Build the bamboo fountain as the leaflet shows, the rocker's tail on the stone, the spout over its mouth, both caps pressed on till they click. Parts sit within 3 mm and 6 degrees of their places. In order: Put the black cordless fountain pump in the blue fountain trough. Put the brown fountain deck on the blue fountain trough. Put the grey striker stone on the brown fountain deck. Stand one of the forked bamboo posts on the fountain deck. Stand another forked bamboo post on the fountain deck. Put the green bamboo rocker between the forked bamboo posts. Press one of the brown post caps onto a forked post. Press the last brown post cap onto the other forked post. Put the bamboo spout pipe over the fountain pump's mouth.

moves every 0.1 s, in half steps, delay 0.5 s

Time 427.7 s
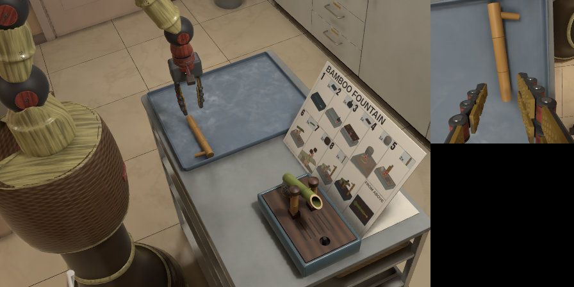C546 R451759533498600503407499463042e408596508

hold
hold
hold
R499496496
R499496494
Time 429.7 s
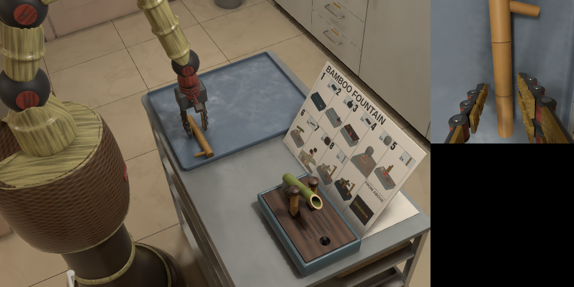C546 R451778532498600505408500462041e420610513

hold
hold
hold
hold
hold
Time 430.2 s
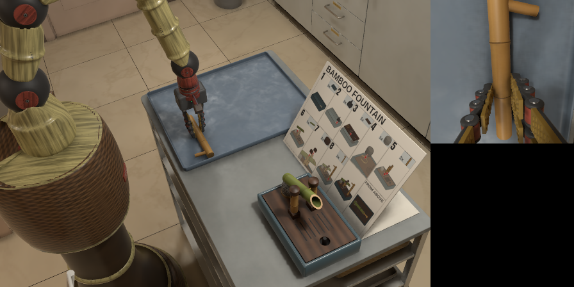C546 R451778532498600505408500462022e420611513

R496496497
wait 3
R498480498
R498456498
R498424498
R499402496
R503384492502506500500
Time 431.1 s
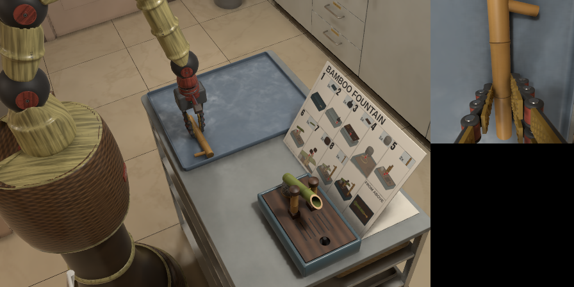C546 R451778532498600505408500462022e420611513

R508376485504516499500
R518376474509538495500
R528386464515558494500
R536404451521570495500
R539420441523574495500
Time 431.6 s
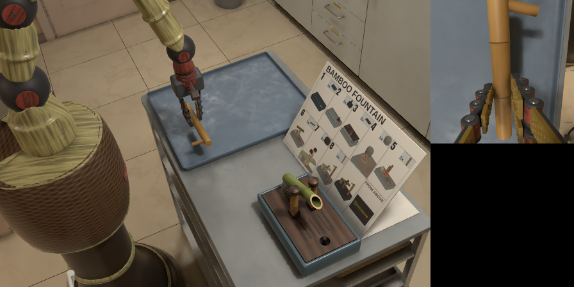C546 R452755531499600507407502464022e408596507

R546438434525574498500e468478455
R549450428529574498500e482488459
R554464421530572500500e496498461
R555476417532572503500e508504463
R555484417536570505500
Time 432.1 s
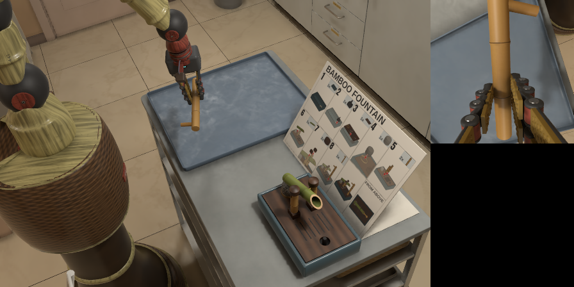C546 R459731521510598519401507514022e388582491

R555490415537570508500
R555494415539568510500
R555496415541566512500
R555496417544562515500
R555496417546560515500
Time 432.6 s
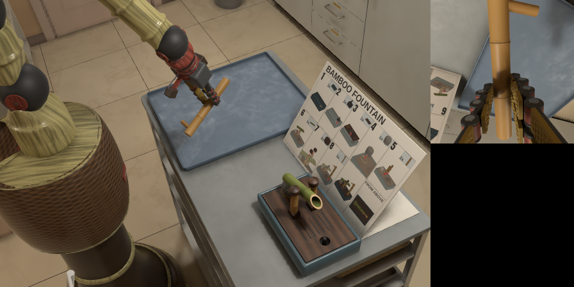C546 R473723502526590535431491572022e387582480

R555496417548560517500
R555496417550558519500
R555496417553554522500
R554496419555552522500
R552496419557550525500
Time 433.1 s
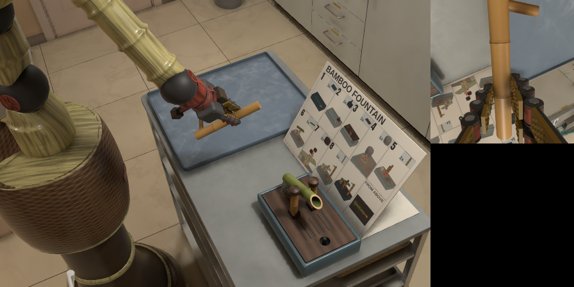C546 R489722480540577550484453587022e398588466

R554494419557546525500
R554496419559542527500
R554496421560540529500
R554496421562538529500
R554494421564536530500
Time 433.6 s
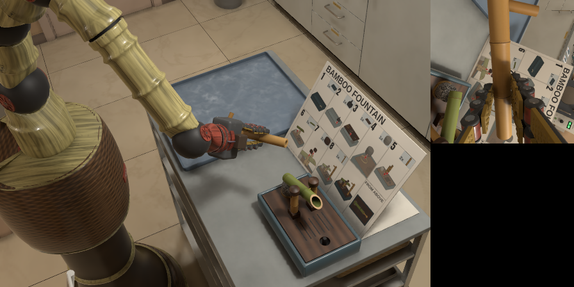C546 R505722455553558562538419544022e411599448

R552494421564532532500
R552496421566528532500
R552504421568524534500
R552518425568522534500
R546544432566520534500
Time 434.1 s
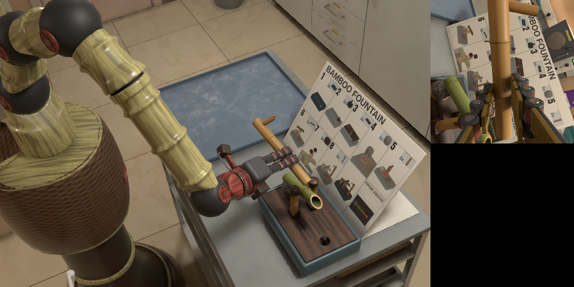C546 R519722436561539569565425486022e421616430

R538570447564516532500
R523588469549510523500
R508588487530508513500
R500568500513506506500
R497546506
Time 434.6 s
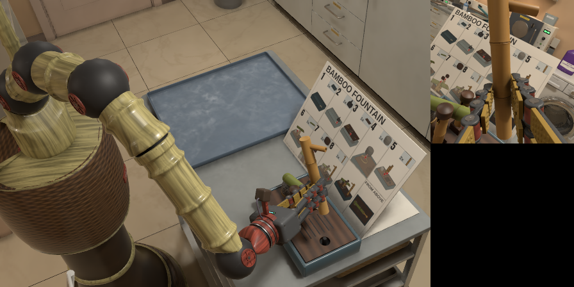C546 R533726415566517573575473439022e430641414

R497520506
hold
R498496502500500500500
R498496502
R498498502
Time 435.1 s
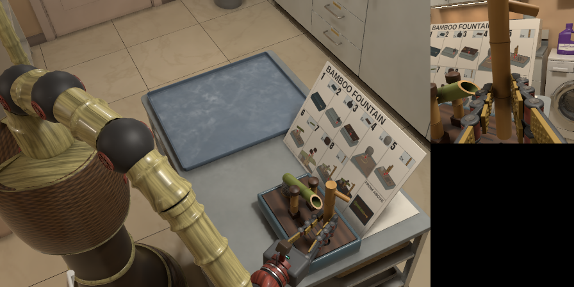C546 R537746410568506573573499432022e435666408

R497500506500498500500
R497504508502498500500
R497506508502498500500
R497506506
R495506503
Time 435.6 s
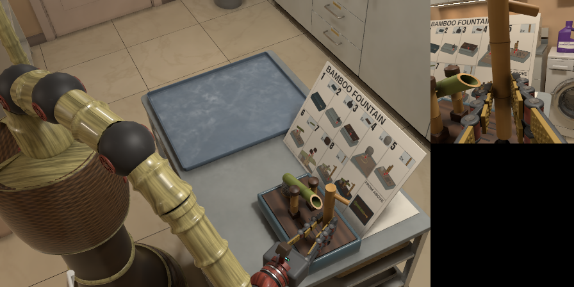C546 R537747410568507573573499432022e435667408

R496506501
R498506502
R498506502
R497506504
R497506504
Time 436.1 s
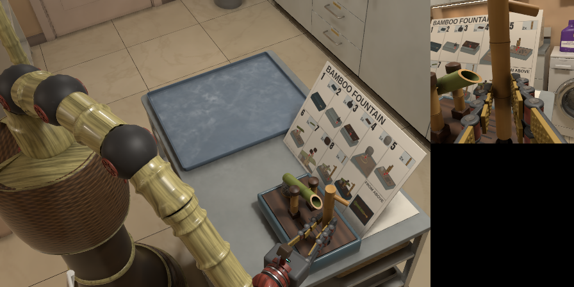C546 R537750411567506574574500433022e435670408

R498506502
R498508502
R498508502
R497508504
R498506502
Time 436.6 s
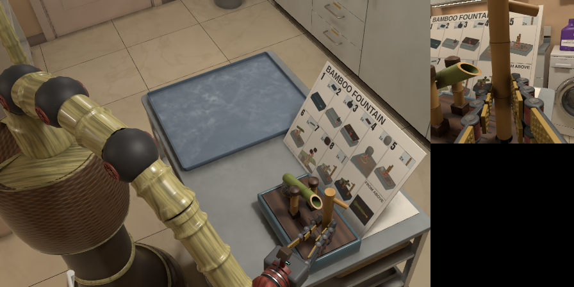C546 R537753411567506574574500433022e435672408

R498506502
R498508502
R497508504
R497506504
hold
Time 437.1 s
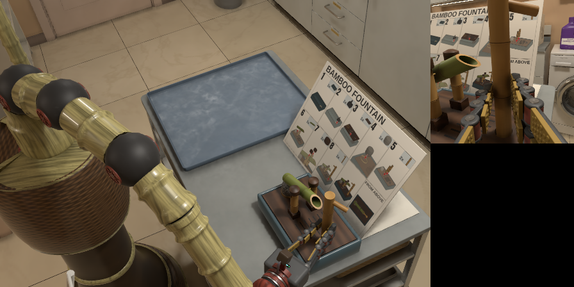C546 R537756411567506574574500433022e436675408

R498500502500500500500
hold
hold
R498496502
hold
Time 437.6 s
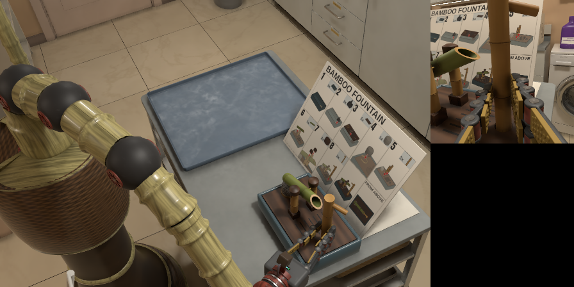C546 R537758411567506574574500433022e436677408

hold
hold
hold
hold
hold
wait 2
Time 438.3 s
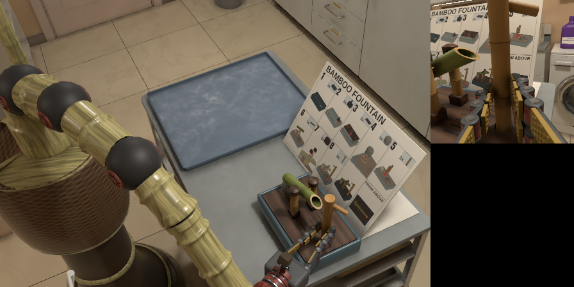C546 R537758411567506574574501433022e436678408

R497496504500500500513
R497498504
hold
R497498504
hold
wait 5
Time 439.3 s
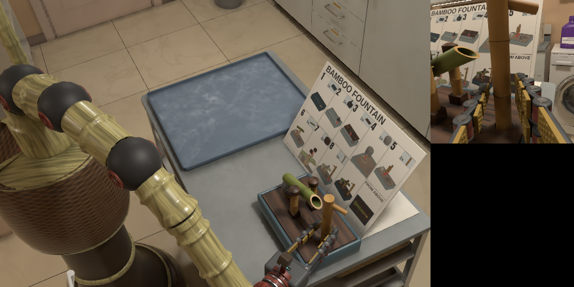C546 R537758411567506574574501433035e436678408

R497496506
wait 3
R485488490
R475476478
R468448471
R470422473
R478394483496498499500
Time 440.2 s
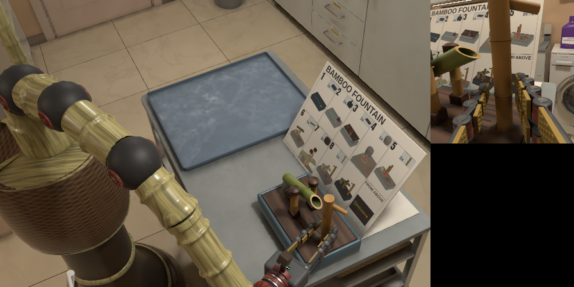C546 R537758411567506574574501433035e436677408

R491380495488498498506
R500380502464494497500
R499392506442490496500
R499402504428484493500
R498410502424480495500
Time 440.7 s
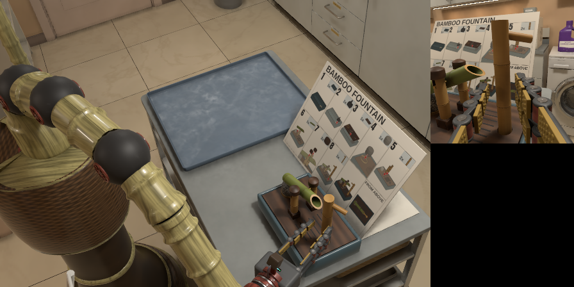C546 R530744405567506574574500433035e431664405

R500414500424474497500
R499414504427470499500
R501414506429466502500
R505412509431462504500
R512416516434456507500
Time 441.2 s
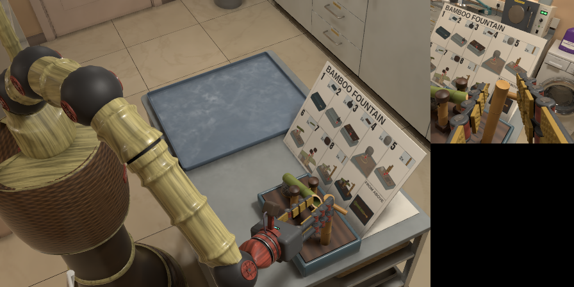C546 R531715405561543567579462453041e424629416

R519428525438454509500
R527472534439450513500
R533518539443448516500
R526560532446446520500
R514578518450446523500
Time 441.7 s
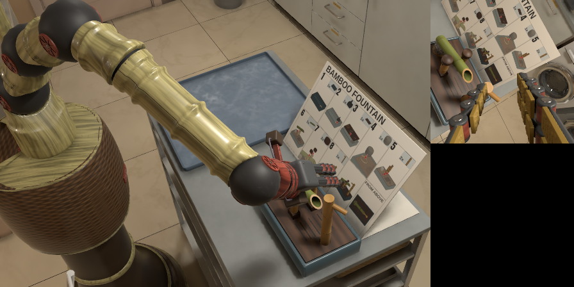C546 R533694407540580545586451511041e421609432

R499584510458448524500
R493578505466454523500
R492564503477470517500
R493548503489486508500
R493526503495496503500
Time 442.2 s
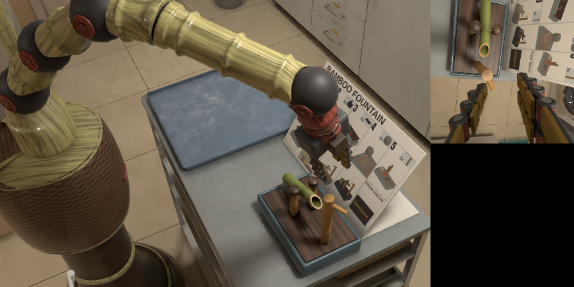C546 R539701413514598516575479563041e434614445

hold
hold
hold
hold
hold
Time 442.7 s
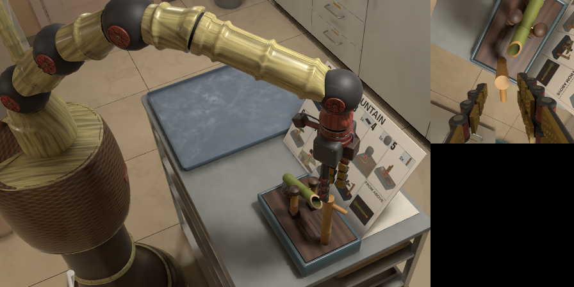C546 R539717413500600500559501581041e442622449

R497498504
hold
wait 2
R498506502500498500500
R498518500502496498500
R498532500
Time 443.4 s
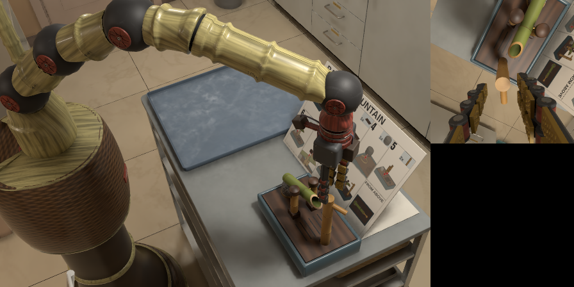C546 R539717413500600500559501581041e442622449

R496536501500498500472
R495534503
R495524503
hold
hold
R498494502
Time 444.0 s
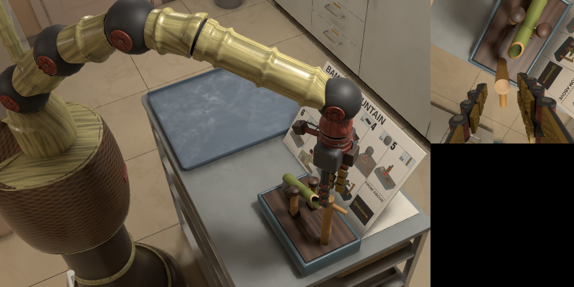C546 R539723413500600501557500582041e444625448

hold
hold
hold
R497498504500490498500
R495498503500478498500
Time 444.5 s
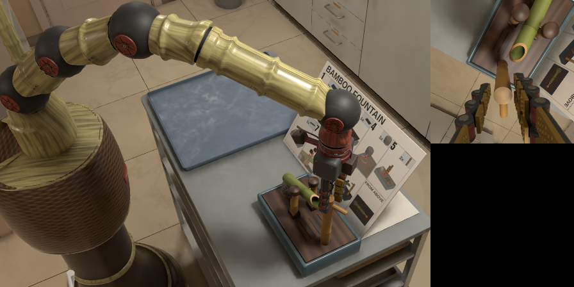C546 R539727413500600500557500582023e444626448

R495498503500460498500
R498496502500446500500
R498496502500434500500
R498496502500428500500
R495498503500424498500
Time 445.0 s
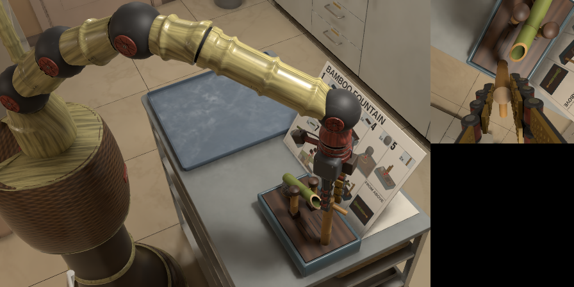C546 R539727413500600500553500585022e444626448

R495498503500424498500
R495496503502424500500
R498496502502424500500
R498498502500424500500
R495496503500424500500
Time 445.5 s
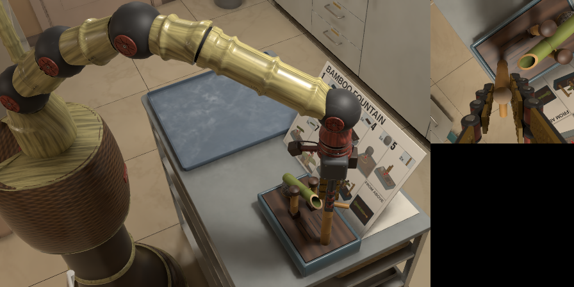C546 R539727413500600500493500600022e444626448

R495496503500424498500
R495496503500424498500
R496496501500424500500
R498496502500424500500
R498496502500422500500
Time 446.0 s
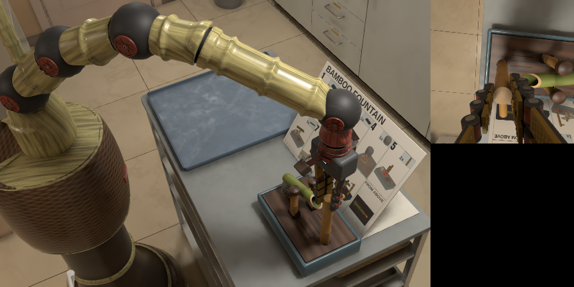C546 R539727413499600500431500572022e444626448

R495496503500424500500
R495496503500430500500
R495496503500438500500
R496496501502454500500
R496496501502468500500
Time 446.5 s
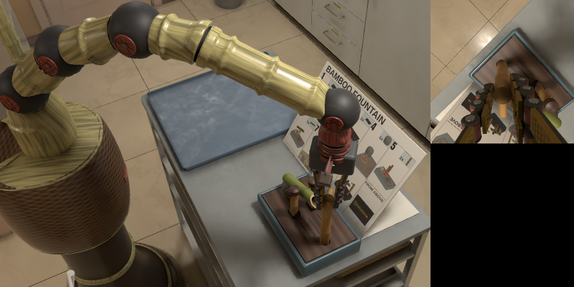C546 R539727413500600500401500510022e444626448

R496496501500484500500
hold
hold
R498496502500500500500
hold
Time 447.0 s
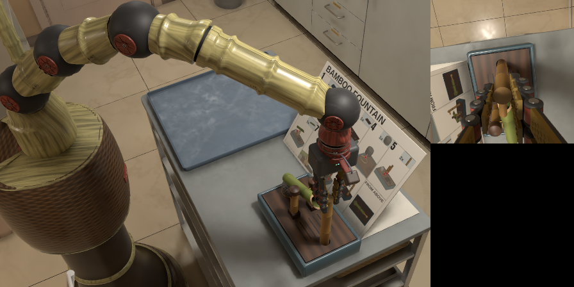C546 R539727413500600500408500462022e444626448

R498496502500500500514
hold
hold
hold
hold
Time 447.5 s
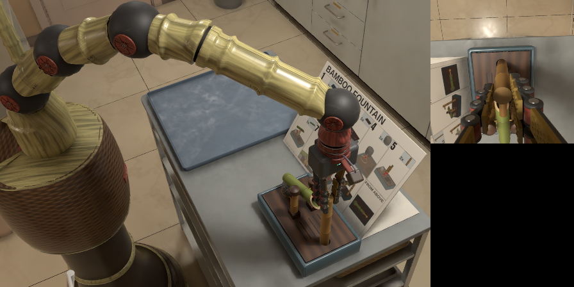C546 R539727413500600500408500460022e444626448

hold
hold
hold
hold
hold
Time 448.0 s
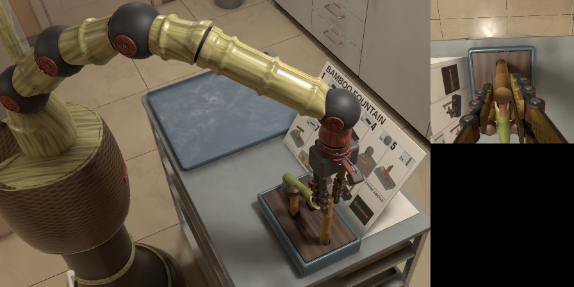C546 R539727413499600500408500460035e444626448

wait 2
R495484503
R495470503
R496452501
R496438501500500500534
R498424502
R498416502
R498420502
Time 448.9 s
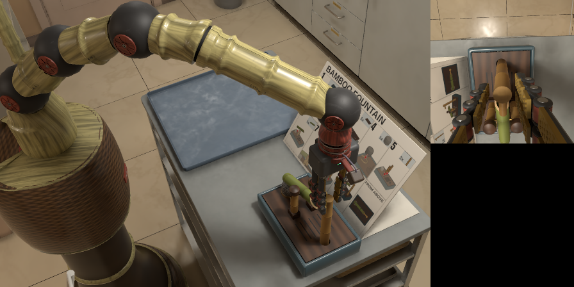C546 R539723413500600500408500460036e443625448

R496432501
R497448504
R497464504
R495482503
hold
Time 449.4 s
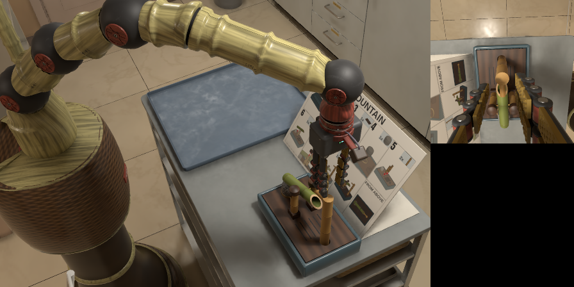C546 R539706413500600500408500460041e441620449

hold
hold
hold
hold
hold
